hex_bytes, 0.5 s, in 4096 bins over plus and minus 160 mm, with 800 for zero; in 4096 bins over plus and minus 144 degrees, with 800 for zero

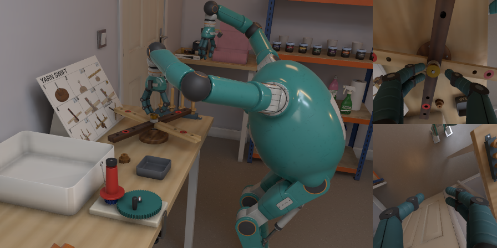R 127 380 1877, -1 100 0, -63 -1 -78, 42, tips 0 -30 145, 12 29 147, -12 29 147. L -94 502 1340, 0 100 -1, 85 -1 -53, 38, tips 0 28 146, 12 -27 147, -12 -27 146. Base. Camera 617, 2 38 93, 100 -6 0

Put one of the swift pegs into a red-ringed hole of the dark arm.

800800800800800800AAB800800800800800800800800800A8A69E63F7FF7FE6BCA76800800800800800800800800800800800800
